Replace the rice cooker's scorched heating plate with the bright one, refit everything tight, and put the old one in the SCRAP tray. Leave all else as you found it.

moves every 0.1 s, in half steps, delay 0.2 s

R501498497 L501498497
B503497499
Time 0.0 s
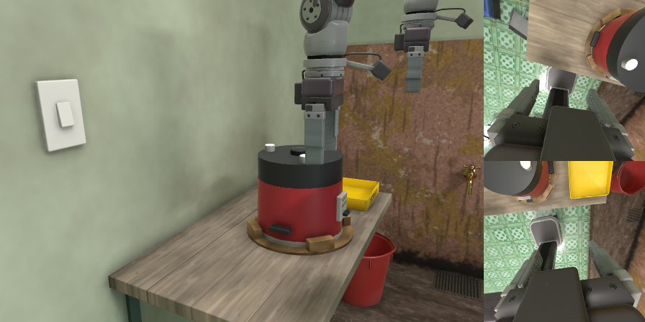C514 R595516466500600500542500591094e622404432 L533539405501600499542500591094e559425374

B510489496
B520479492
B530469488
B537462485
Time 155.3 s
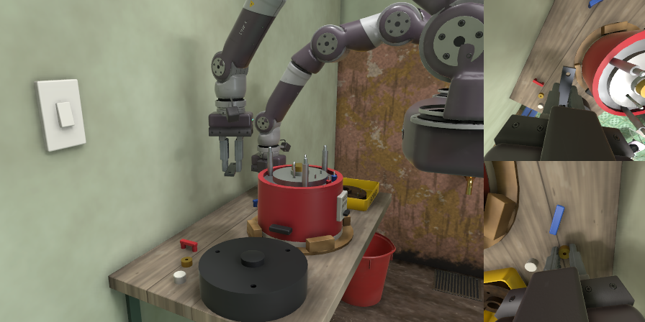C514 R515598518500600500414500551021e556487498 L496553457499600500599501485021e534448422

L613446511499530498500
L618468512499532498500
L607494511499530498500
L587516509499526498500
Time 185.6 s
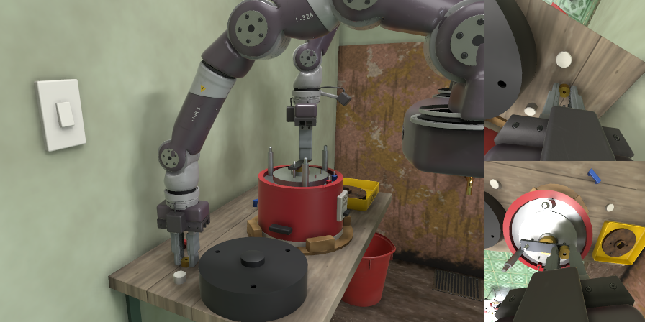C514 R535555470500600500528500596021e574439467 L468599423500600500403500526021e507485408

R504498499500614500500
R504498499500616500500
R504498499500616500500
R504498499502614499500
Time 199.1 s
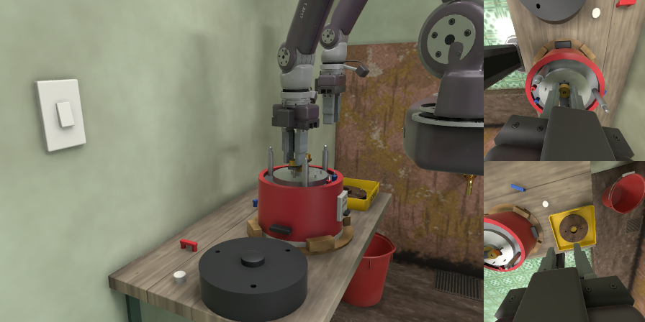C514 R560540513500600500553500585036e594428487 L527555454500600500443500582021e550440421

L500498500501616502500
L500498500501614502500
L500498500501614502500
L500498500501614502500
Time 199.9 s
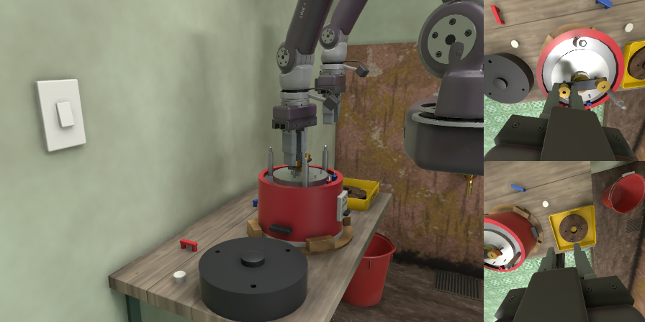C514 R560541513500600500553500585036e594428487 L527555453501600500588499547021e550440420

L501498502501614502500
L501498502501616502500
L503498501501616502500
L503498501501614502500
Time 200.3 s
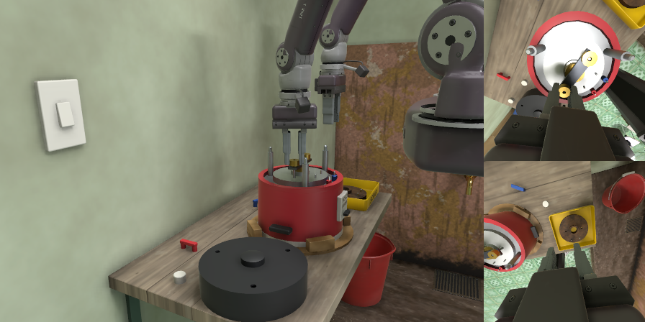C514 R560540513500600500553500585036e594428487 L527555453501600500597499477021e550440421

L503498501501614502500
L503498501501614502500
L503498501501616502500
L503498501501616502500
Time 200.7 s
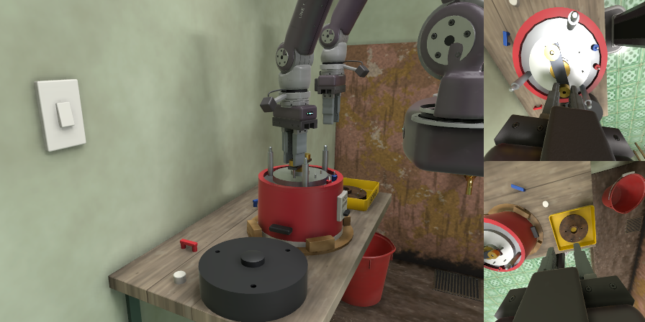C514 R560540513500600500553500585036e594428487 L527555454501600499539499408021e550440421

L503498501500614500500
L503498501500614500500
L502498499500590500500
L502498499500546500500
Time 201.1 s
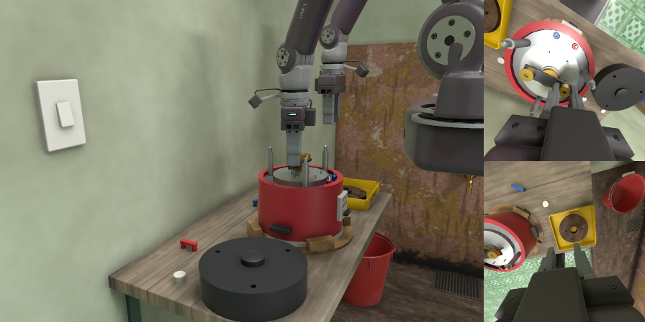C514 R560540513500600500553500585036e594428487 L527555454500600499457499410021e550440421

hold
hold
L502498499500500500511
hold
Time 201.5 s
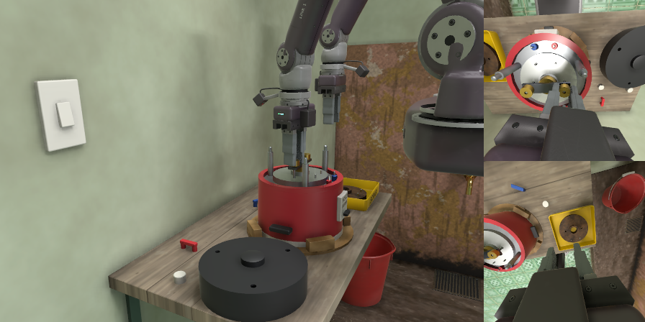C514 R560540513500600500553500585036e594428487 L527555454500600499432500427021e550440421

hold
hold
L501500497502492499500
L501500497502454499500
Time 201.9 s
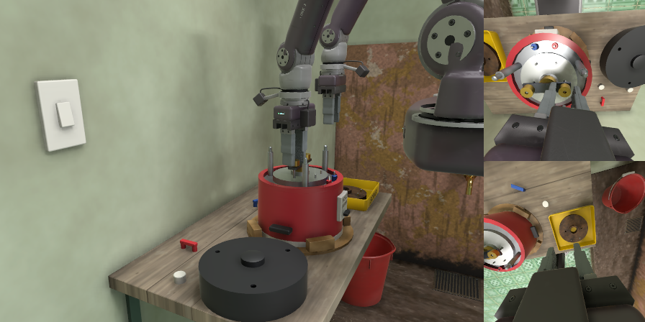C514 R560541513500600500553500585036e594428487 L527555454500600499432499427032e550440421

L501498497500412500500
L501498497500390500500
L502498499500386500500
L502498499500384500500
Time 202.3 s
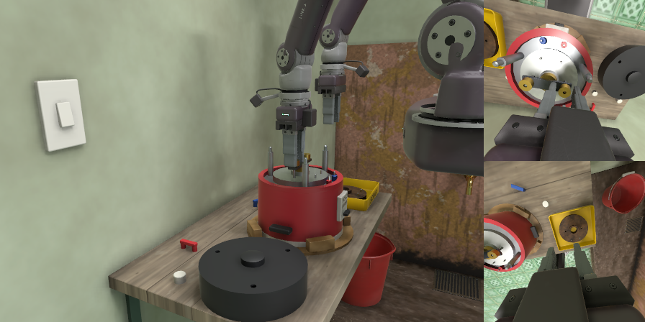C514 R560541513500600500553500585036e594428487 L527555454500600500459500409032e550440421

L501498497500384500500
L501500497502386499500
L501498497502386499500
L501498497500386500500
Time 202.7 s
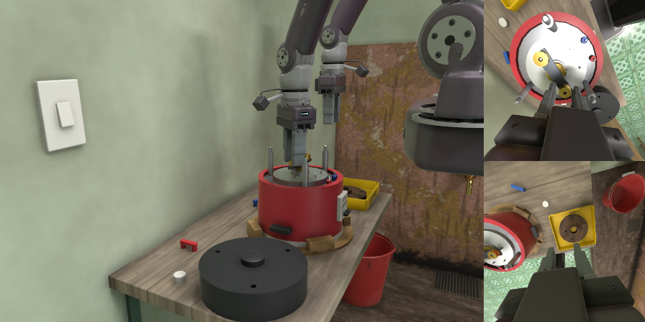C514 R560541513500600500553500585036e594428487 L527555454500600500549500413032e550440421

L501498497500384500500
L502500499502384499500
L502498499502386499500
L501498497499386498500
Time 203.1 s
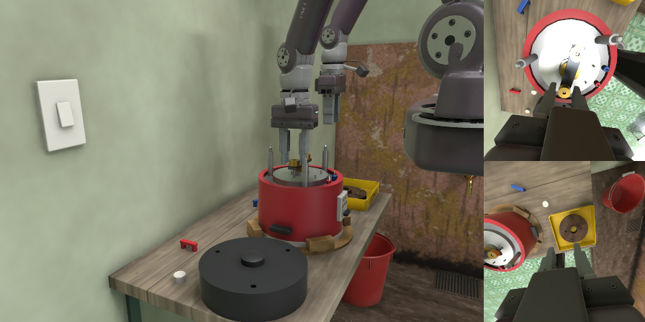C514 R560541513500600500553500585036e594428487 L527555454500600500595500468032e550440421

L501498497499386498500
L501500497502384499500
L501498497502386499500
L502498499502386499500
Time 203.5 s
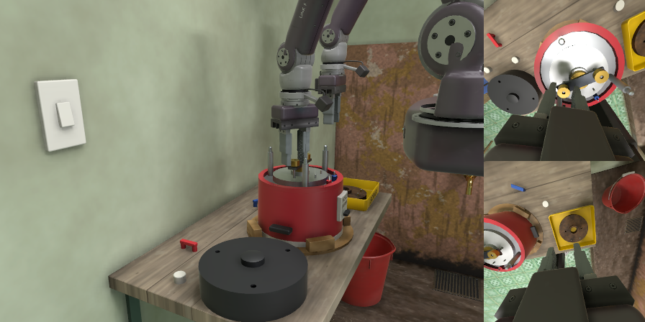C514 R560541513500600500553500585036e594428487 L527555454500600500582500558032e550440421

L500498500500384500500
L501498497500384500500
L501498497502386499500
Re498500501 L501498497502386499500e503506495
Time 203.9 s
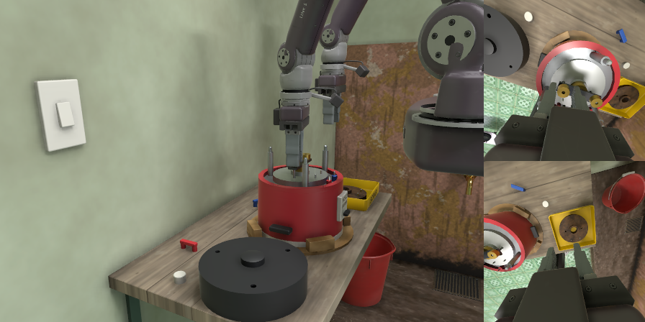C514 R560540513500600500553500585036e594428487 L527555454500600500511500599032e550440421

L501498497500386500500
L501498497500386500500
L500498500502386499500
L502500499502384499500
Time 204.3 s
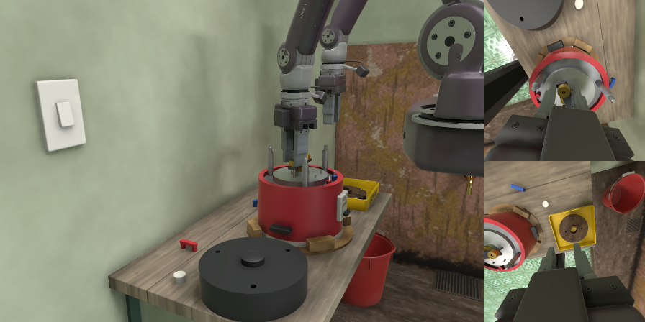C514 R560540513500600500553500585036e594428487 L527555454500600500434500575032e550440421

L501498497500392500500
L501498497500432500500
L501498497500474500500
hold
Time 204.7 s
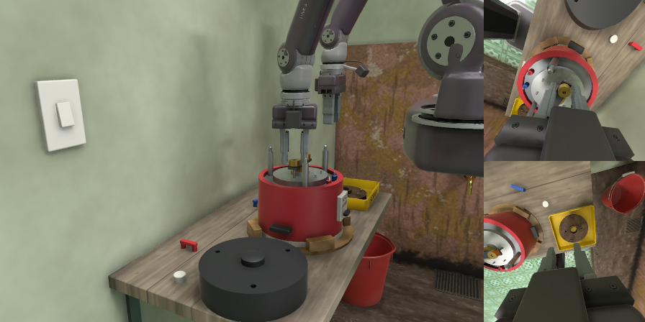C514 R560541513500600500553500585036e594428487 L527555454500600500401500514032e550440421

L502498499500500500468
hold
hold
hold
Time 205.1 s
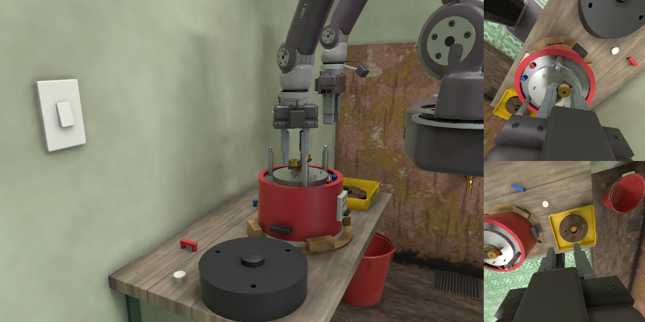C514 R560541513500600500553500585036e594428487 L527555454500600499400500502022e550440421

L501498497500508500500
L501500497500548500500
L501500497500590500500
L501500497500610500500
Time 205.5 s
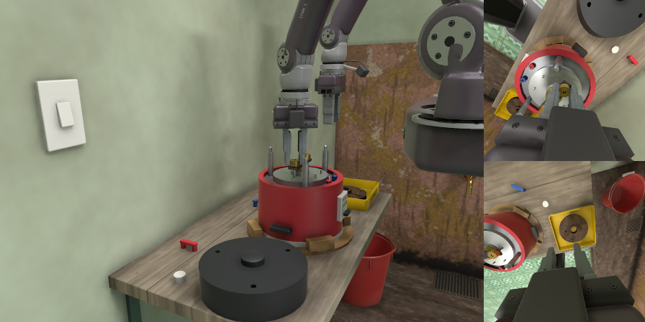C514 R560541513500600500553500585036e594428487 L527555454500600499400500508021e550440421

L499500498500614500500
L499500498501614502500
L500500500501614502500
L500500500500614500500
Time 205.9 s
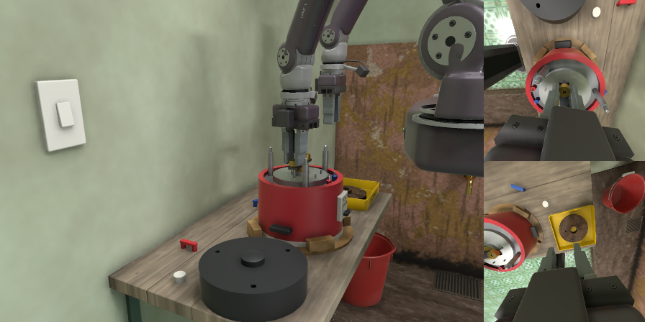C514 R560540513500600500553500585036e594428487 L527555454500600500444500583021e550440421

L500500500500614500500
L500500500501616502500
L498500501501616502500
L498500501501614502500
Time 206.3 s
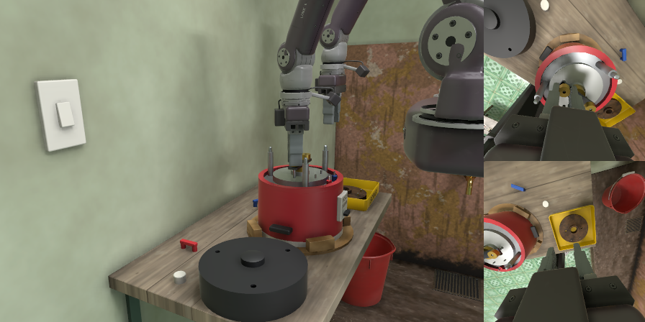C514 R560540513500600500553500585036e594428487 L527555454500600500524500597021e550440421

L499500503501614502500
L499500503501614502500
L501500502501616502500
L501500502501616502500
